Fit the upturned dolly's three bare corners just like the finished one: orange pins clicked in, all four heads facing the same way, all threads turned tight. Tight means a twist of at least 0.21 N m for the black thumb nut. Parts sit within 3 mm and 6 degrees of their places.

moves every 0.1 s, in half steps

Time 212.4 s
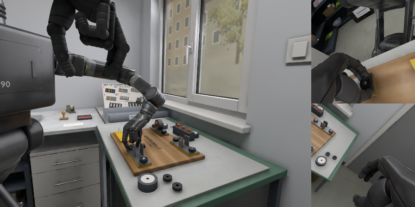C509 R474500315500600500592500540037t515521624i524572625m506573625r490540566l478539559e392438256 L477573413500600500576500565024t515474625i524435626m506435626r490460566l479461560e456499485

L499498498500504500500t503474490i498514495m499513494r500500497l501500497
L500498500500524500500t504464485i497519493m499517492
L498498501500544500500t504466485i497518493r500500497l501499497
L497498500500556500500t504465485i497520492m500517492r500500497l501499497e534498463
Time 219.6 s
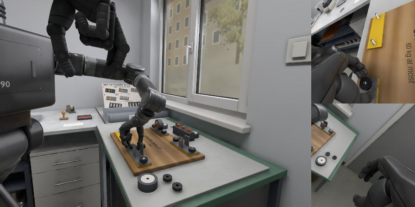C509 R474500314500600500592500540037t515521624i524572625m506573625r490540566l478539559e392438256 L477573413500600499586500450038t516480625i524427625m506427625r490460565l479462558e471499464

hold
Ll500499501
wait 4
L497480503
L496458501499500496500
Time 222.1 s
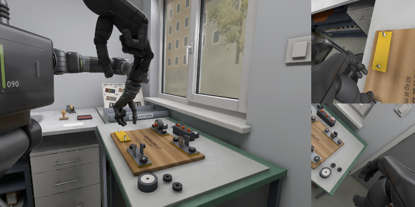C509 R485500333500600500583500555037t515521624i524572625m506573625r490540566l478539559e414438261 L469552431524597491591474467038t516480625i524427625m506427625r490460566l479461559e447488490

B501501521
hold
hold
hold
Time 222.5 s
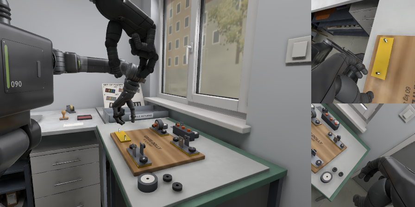C509 R487500337500600500581500558037t515521624i524572625m506573625r490540566l478539559e419438262 L467552434525597492592474470038t516480625i524427625m506427625r490460566l479461559e443488493

L499498498
hold
hold
hold
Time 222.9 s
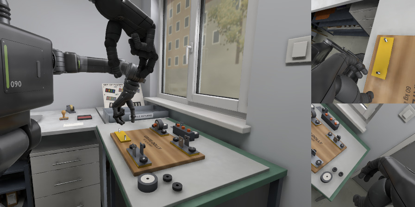C509 R487500337500600500581500558037t515521624i524572625m506573625r490540566l478539559e418438262 L467552434525597492592474470038t516480625i524427625m506427625r490460566l479461559e443488493

L508498509500486500500t499501500i500499500m500499500
L520498520501468502500t499506500i500494500m500493500
L533498532501448504500t499508500i500492500m500491500
L541498539500436506500t500507500m500493500
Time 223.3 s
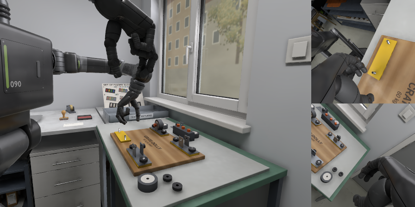C509 R486500337500600500581500558037t515521624i524572625m506573625r490540566l478539559e418438262 L473552439524597499597476495050t515485625i524421625m506420625r490460566l479461559e441488494

L546498545498428504500
L548498546500424503500e482498513
L548498546498424504500e484498512
L549498548498426504500e489500509
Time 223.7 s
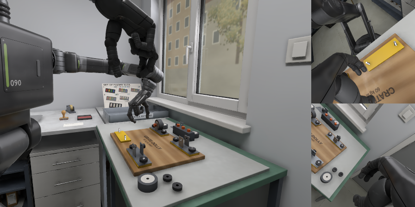C509 R487500337500600500581500558037t515521624i524572625m506573625r490540566l478539559e418438262 L483552449518598509586480547054t515488625i524419625m506419625r490460566l479461559e438489497

L549500548498426504500e489504509
L550498546497424503500e485504510
L550496546496424501500e487502509
L549498548496426501500
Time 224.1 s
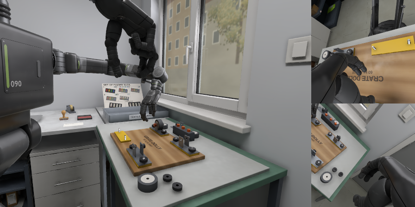C509 R487500337500600500581500558037t515521624i524572625m506573625r490540566l478539559e418438262 L493552459508599514550484585054t515488625i524419625m506419625r490460566l479461559e435489499

L549498548496426501500
L550498549497424500500
L547498549497424500500
L547498549496426498500e487498509
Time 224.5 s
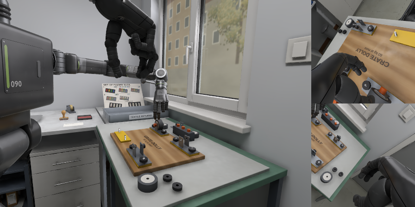C509 R487500337500600500581500558037t515521624i524572625m506573625r490540566l478539559e418438262 L503553469499599513498487599054t515488625i524419625m506419625r490460566l479461559e433491500

L549496548496426498500e485496507
L549496548496426498500e487498506
L547496549495424497500e488498508
L547498549496424495500
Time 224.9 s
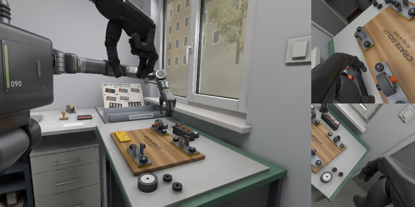C509 R487500337500600500581500558037t515521624i524572625m506573625r490540566l478539559e418438262 L514553479494600508447490584054t515488625i524419625m506419625r490460566l479461559e431490501

L547498549498424494500
L549496548499426496500
L546496547499426496500
L548496546498426494500e507484496
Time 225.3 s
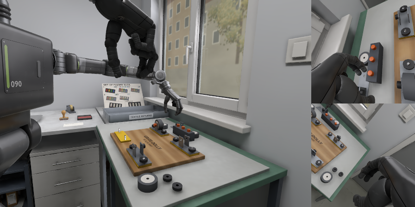C509 R487500337500600500581500558037t515521624i524572625m506573625r490540566l478539559e418438262 L524552489494600502411494545054t515488625i524419625m506419625r490460566l479461559e430490502

L546498547499426493500e513484494
L546496545500426494500
L544498542502428496500
L540500540502434496500
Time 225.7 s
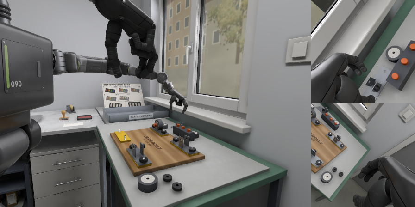C509 R487500337500600500581500558037t515521624i524572625m506573625r490540566l478539559e418438262 L534553499497600499400497494054t515488625i524419625m506419625r490460566l479461559e434487500

L529510528502444496500
L519518516502452496500
L508526506503460497500
L501526502503466497500e515496487
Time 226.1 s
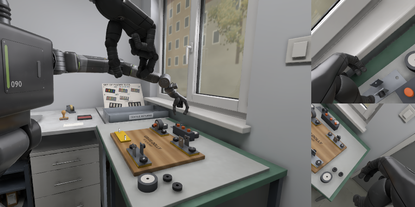C509 R487500337500600500581500558037t515521624i524572625m506573625r490540566l478539559e418438262 L538557502499600499408499462054t515488625i524419625m506419625r490460566l479461559e439487496

L499516498503480497500
L497502497502492499500
hold
L497496500
L499500498
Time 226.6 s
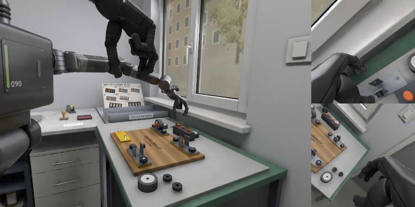C509 R487500337500600500581500558037t515521624i524572625m506573625r490540566l478539559e418438262 L538559502500600500410500456054t515488625i524419625m506419625r490460566l479461559e440486495

L496518498
L495538497
L495550497
L495550497
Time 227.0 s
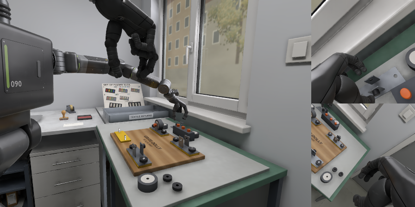C509 R487500337500600500581500558037t515521624i524572625m506573625r490540566l478539559e418438262 L537566502500600500410500456054t515488625i524419625m506419625r490460566l479461559e441490494

L496544498
L499536498
L499518498500498500500
hold
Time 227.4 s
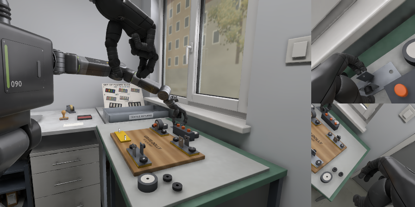C509 R487500337500600500581500558037t515521624i524572625m506573625r490540566l478539559e418438262 L537574502500600500410500456054t515488625i524419625m506419625r490460566l479461559e443494493

hold
hold
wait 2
L497496497
hold
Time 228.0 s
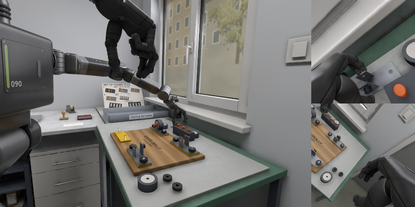C509 R487500337500600500581500558037t515521624i524572625m506573625r490540566l478539559e418438262 L537574502500600500410500456054t515488625i524419625m506419625r490460566l479461559e443494493

L499496498
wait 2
Lt500493500i500505500m500505500
hold
Li500505500m500505500
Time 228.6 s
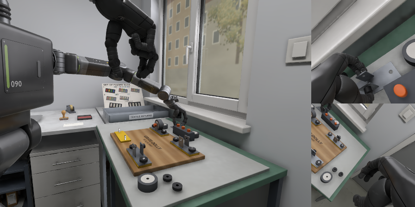C509 R487500337500600500581500558037t515521624i524572625m506573625r490540566l478539559e418438262 L537574502500600500410500456045t515482625i524423625m506423625r490460566l479461559e443494493

Lt500495500i500505500m500505500
Lt500500499i500505500m500505500
Li499500500m500501500
Lt501491499i499503500m500503499r500500499l500500499
Lt501481497i499506499m500506498r500500497l500500497
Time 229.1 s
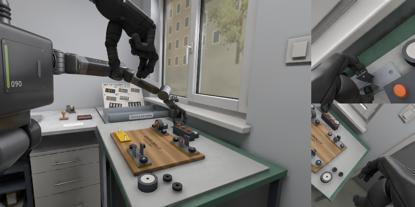C509 R487500337500600500581500558037t515521624i524572625m506573625r490540566l478539559e418438262 L537574502500600500410500456042t515482624i523426625m506426625r490460566l479461559e443494493

Lt502476495i499510498m500509497
Lr500500497l501499497
Lt501478495i499512498m500511497r500500497l501499498
Ll501499498
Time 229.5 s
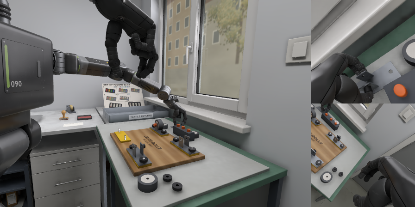C509 R487500337500600500581500558037t515521624i524572625m506573625r490540566l478539559e418438262 L537574502500600500410500456039t515480624i523426625m506426625r490460561l479460555e443494493

L499494498r500500497l500500498
L499492498
L499480498r500499497l500500498
L497464500e492478507
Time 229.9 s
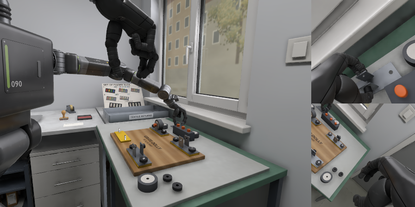C509 R487500337500600500581500558037t515521624i524572625m506573625r490540566l478539559e418438262 L537572502500600500410500456039t515480624i523426626m507426625r491459558l479460553e442493493

L499438498e492468509
L499410498r499499498l500499498e482456513
L496390495500508500500
L492382494500520500500
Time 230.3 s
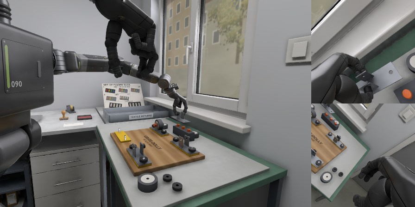C509 R487500337500600500581500558037t515521624i524572625m506573625r490540566l478539559e418438262 L537554502500600500409500459039t515480624i523426626m507426625r490458556l478459551e439485496

L480394489500536500500t502478495r500498499
L466416479500556500500
L450442469500570500500
L438462461500576500500
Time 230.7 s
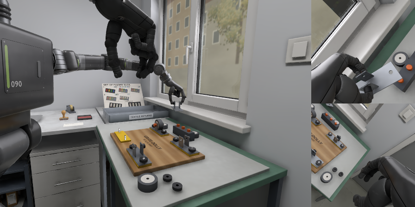C509 R487500337500600500581500558037t515521624i524572625m506573625r490540566l478539559e418438262 L529538497500600500400500499039t515480624i523426626m507426625r490457556l478459551e429481503

L430482455498576501500e443508528
L425492453498578501500e453510522
L427496452498578501500e459510517
L427498452499578498500
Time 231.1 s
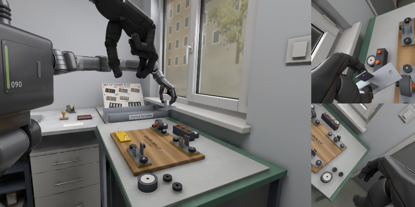C509 R487500337500600500581500558037t515521624i524572625m506573625r490540566l478539559e418439262 L514537488500600500414500551039t515480624i523426626m507426625r490457556l478459551e419483508

L426498451498578501500
L424498452498576501500
L424498452498576501500
L424500452498578501500
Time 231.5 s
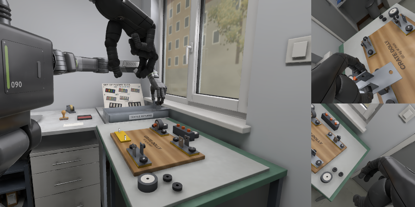C509 R486500337500600500581500558037t515521624i524572625m506573625r490540566l478539559e418439262 L499537479501600500453500588039t515480624i523426626m507426625r490457556l478459551e414486509

L426498451500578503500
L427498452500576503500e504494499
L427498452500576503500t503478495m499511497
L427500452500576503500
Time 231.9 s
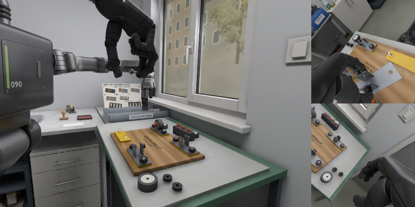C509 R486500337500600500581500558037t515521624i524572625m506573625r490540566l478539559e418439262 L484537470501600500507500600039t515480624i523426626m506426625r490457556l478459551e414485509

L424500452500578503500
L425500453500576500500
L427500452501576502500
L427504452501576502500e520492493
